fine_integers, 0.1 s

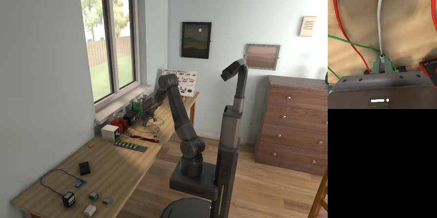R 552 -335 21, 41 -18 -89, 40 92 0, 11. Base. Camera -171 1144 870, 32 -86 -40, -94 -35 1
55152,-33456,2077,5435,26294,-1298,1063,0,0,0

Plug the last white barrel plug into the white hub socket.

54525,-33206,4368,5196,26407,-1320,12,14,-5,-1
